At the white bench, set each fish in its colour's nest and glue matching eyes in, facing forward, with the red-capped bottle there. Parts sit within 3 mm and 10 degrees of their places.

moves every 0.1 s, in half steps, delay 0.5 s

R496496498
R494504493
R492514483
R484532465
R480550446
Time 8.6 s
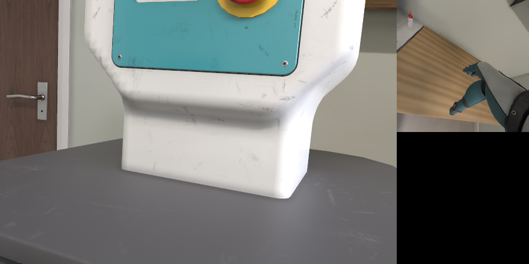C507 R621508421500600500539500592096t515488623i521606624m504606625r487607622l472604602e590523359

R476564433
R474568433
R476556444
R480540459
R488520477
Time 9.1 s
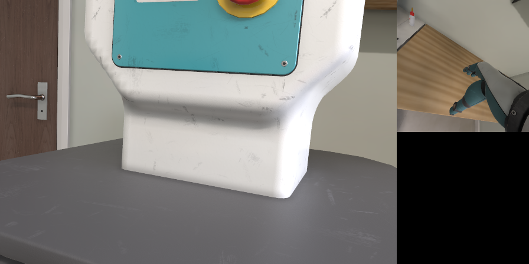C507 R620511418500600500539500592096t515488623i521606624m504606625r487607622l472604602e590526353

hold
hold
hold
hold
R497498501
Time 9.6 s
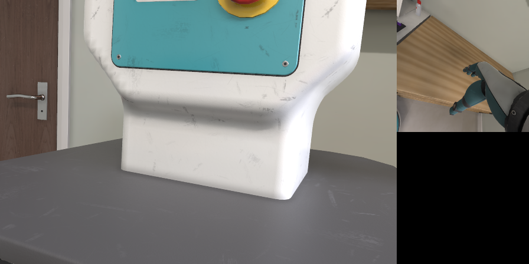C507 R615527402500600500539500592096t515488623i521606624m504606625r487607622l472604602e591533325

hold
hold
R495496502
hold
hold
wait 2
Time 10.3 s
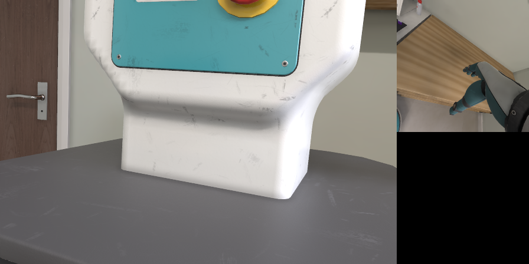C507 R615528402500600500539500592096t515488623i521606624m504606625r487607622l472604602e591532322

B500504501
B500511502
B500520503
B500527505
B500534506
B500541507
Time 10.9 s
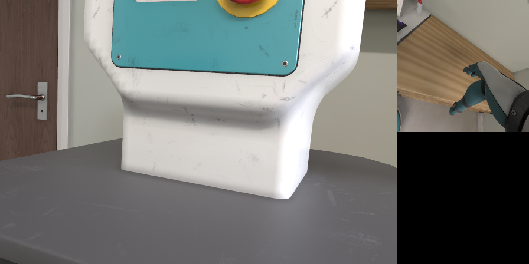C507 R614528402500600500539500592096t515488623i521606624m504606625r487607622l472604602e590533323

B500547508
B500552509
B500557510
B500562511
B500565512
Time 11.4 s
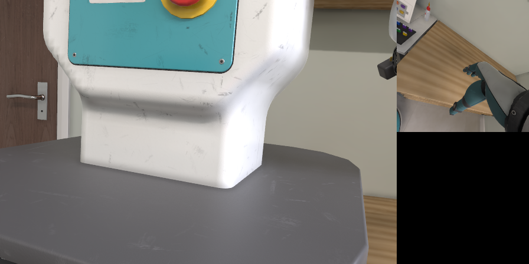C507 R601528409500600500538500593096t515488623i521606624m504606625r487607622l472604602e579533329

B500568512
B500569513
B500570513
B500571513
B500570512
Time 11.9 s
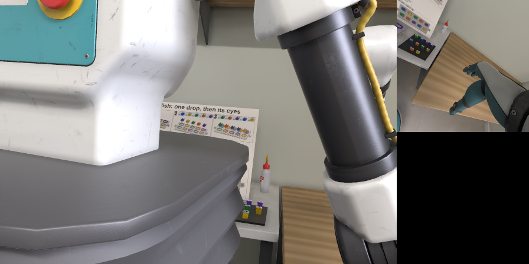C507 R570528424500600500534500594096t515488623i521606624m504606625r487607622l472604602e553533342

B499568512
B499566512
B500564511
B500560510
B500555510
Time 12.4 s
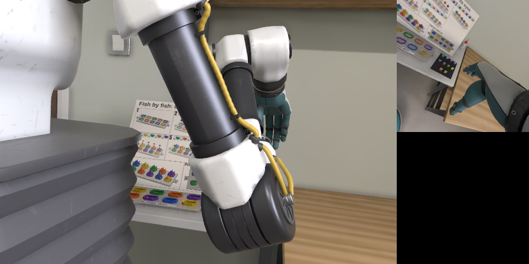C507 R535528440500600500530500595096t515488623i521606624m504606625r487607622l472604602e518533359

B500550509
B500543508
B500537507
B500531506
B500523504
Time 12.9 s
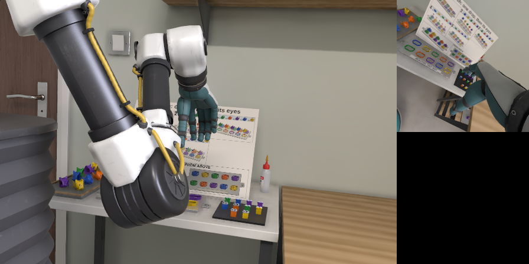C507 R494528455500600500526500597096t515488623i521606624m504606625r487607622l472604602e485533372

B500516503
B500509501
B502504501
B508506503
R499498502 B516514506
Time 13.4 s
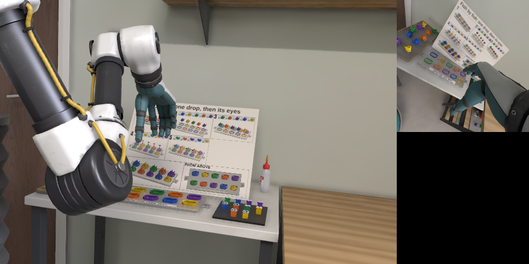C507 R471528463500600500523500597096t515488623i521606624m504606625r487607622l472604602e464532380

B523523510
B531530513
B537535515
B542540517
B545544519
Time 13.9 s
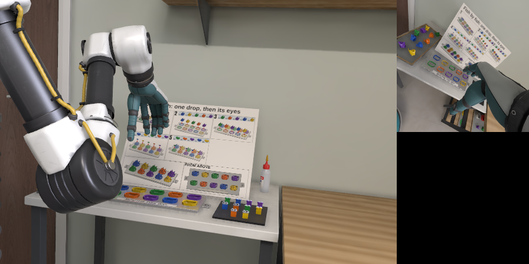C507 R468528465500600500522500597096t515488623i521606624m504606625r487607622l472604602e459532383

B547546520
B549547520
B548546520
B545543519
B541540518
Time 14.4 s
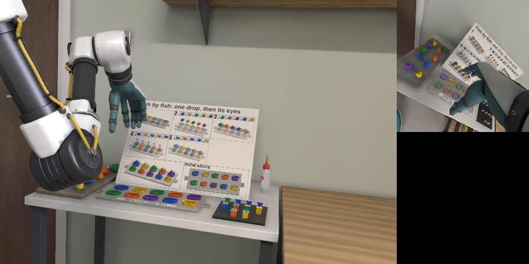C507 R448528494500600500517500599096t515488623i521606624m504606625r487607622l472604602e444533409

B538536516
B532530513
B524522510
B516515507
B509508504
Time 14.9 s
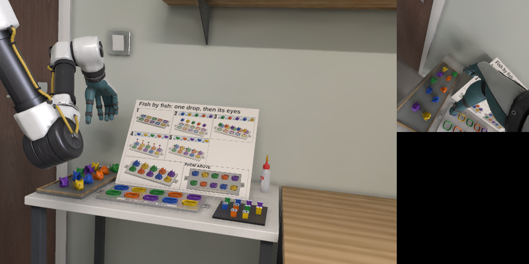C507 R421528529500600500510500600096t515488623i521606624m504606625r487607622l472604602e424533443

hold
hold
hold
hold
hold
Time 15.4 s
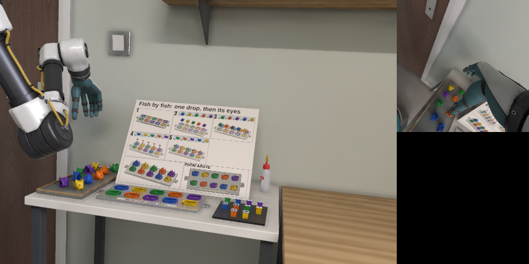C507 R405528547500600500505500600096t515488623i521606624m504606625r487607622l472604602e412532463

R495498502
hold
Re501488487
R498500499e493482482
Re489476476
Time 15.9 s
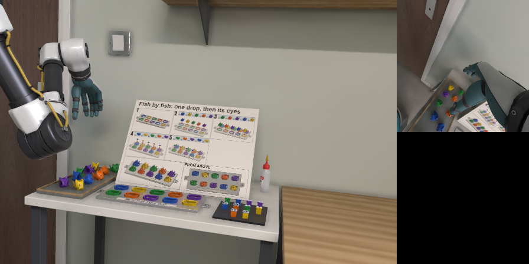C507 R406528547500600500505500600096t515488623i521606624m504606625r487607622l472604602e410533464

Re488474473
Re486470472
Re486466472
Re486464472
Re486464472
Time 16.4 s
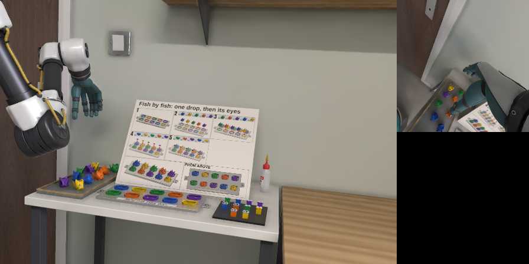C507 R406528547500600500505500600096t515488623i521606624m504606625r487607622l472604602e409531463

R498498499e487464475
Re490468478
Re493472482
Re497478486
R497496501
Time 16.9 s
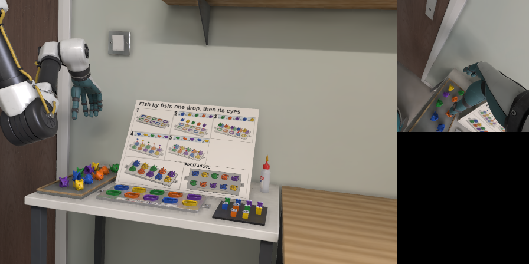C507 R405528547500600500505500600096t515488623i521606624m504606625r487607622l472604602e404524457

Re501492494
hold
hold
hold
hold
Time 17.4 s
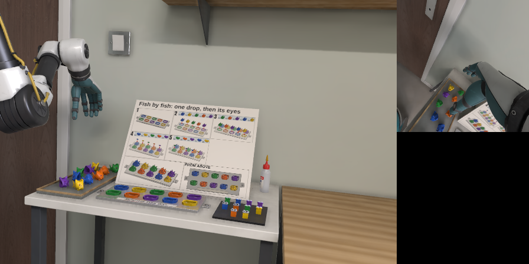C507 R405528547500600500505500600096t515488623i521606624m504606625r487607622l472604602e401516453

hold
hold
Ri499500500m500493500r500499500
Ri497500500m500467494r500480501l501492504
Ri495500500m501444473r501448487l503463506
Ri495500500m502448456r502436457l507439486
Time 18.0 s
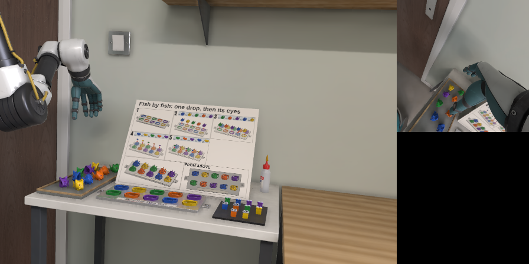C507 R405528547500600500505500600096t515488623i521606624m504606625r487607622l472604602e400515452

Rm502470459r502456447l507444457
Rm501491477r502484459l505471452
Rm501497492r501498485l501495470
Rm500499495r500500498l500501492
Rr500500498l500500498
Rt500502501i500496501r500501496l500500498
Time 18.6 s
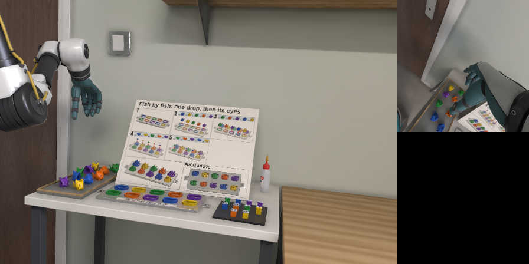C507 R405528547500600500505500600076t515488623i517605624m505553602r488556609l474568608e400515452

R497506492499494497500t500512502i500483502
R497516481499486497500t500512501i500483501
R498536464498470495500t500513501i500486501
R499558445497456492500i500489500
R498574428495446491500i500488500
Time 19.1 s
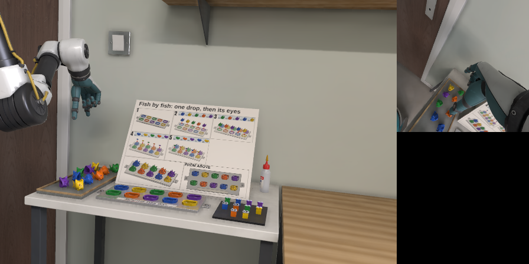C507 R405528547500600500505500600072t515488623i515605624m506543576r490540570l479539562e400515452

R498578419496444494500t500502498i500489500
R498578417498448499500t500507499i500490500
R499578415498454504500t500510500i500495500
R501572416499462506500t500511500i500496500
R503568416501468509500t500511500
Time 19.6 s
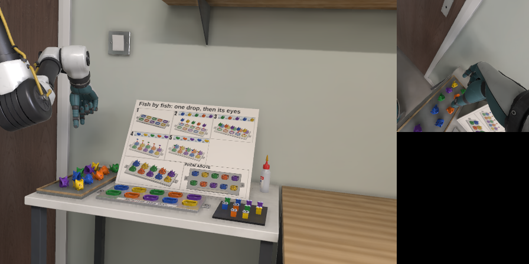C507 R406535540504600499486502599047t515503626i515586626m506543575r490540566l479539559e408512442

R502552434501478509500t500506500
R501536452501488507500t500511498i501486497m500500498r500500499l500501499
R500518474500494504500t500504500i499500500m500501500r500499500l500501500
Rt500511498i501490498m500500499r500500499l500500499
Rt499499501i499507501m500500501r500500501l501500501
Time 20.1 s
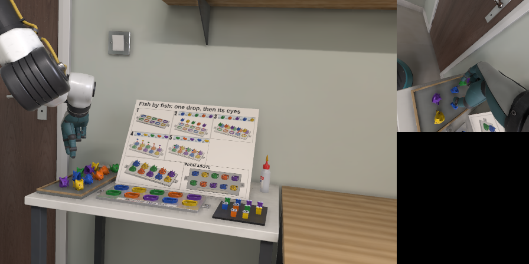C507 R406554521506600499448504585032t515511625i515573626m506543575r490540566l479539559e425497421

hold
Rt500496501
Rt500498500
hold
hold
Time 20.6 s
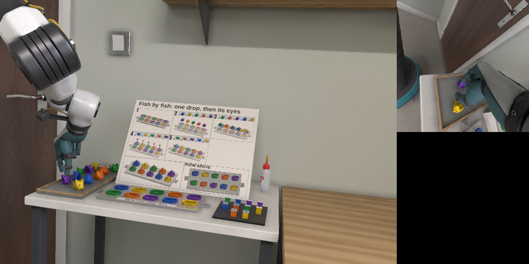C507 R406564507500600500436500577017t515524624i515567625m506544574r490540566l478539559e431488416

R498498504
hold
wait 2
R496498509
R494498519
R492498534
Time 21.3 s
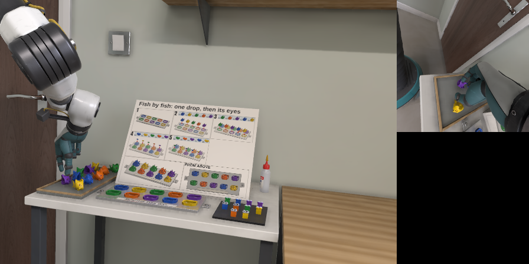C507 R407564507500600500436500577020t515522624i515571625m506543574r490540566l479539560e431488416

R489498541
R490498539
R493498527
R496498516
hold
R497498501
